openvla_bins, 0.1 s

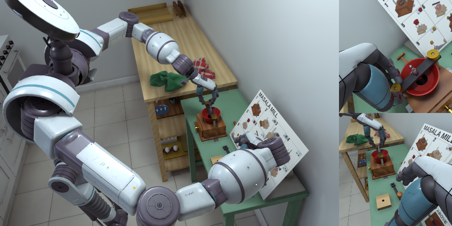R 275 167 1207, -44 55 71, 36 -62 70, 119, tips 21 -14 152, 30 130 154, 6 130 154. L 202 -62 1563, 10 76 64, -99 4 11, 16, tips 22 -39 153, 34 -75 155, 8 -76 154. Base. Camera 1111, -11 -77 -63

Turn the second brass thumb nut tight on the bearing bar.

128 128 128 128 128 128 255 128 128 128 128 128 128 128 128 128 128 128 128 131 147 144 2 128 128 128 128 128 128 128 128 128 128 128 128
